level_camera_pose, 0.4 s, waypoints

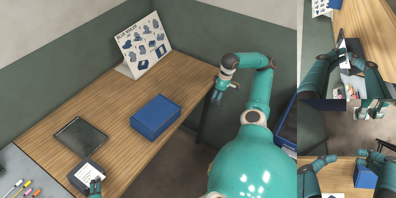R 342 880 856, -1 100 1, -54 0 -84, 41, tips 0 -30 130, 12 28 131, -12 28 131. L -216 975 459, -18 37 91, 8 93 -36, 0, tips 0 8 146, 12 -8 147, -12 -8 147. Base. Camera 1053, 0 72 70, 100 0 0
R585720464499600501446500416041t500500500i500500500m500500500 L446744365482537591508593464000t500500500i500500500m500500500 B500500500

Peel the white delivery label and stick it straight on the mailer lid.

L446742365483538591508592463000t500470480i500526486m500522487
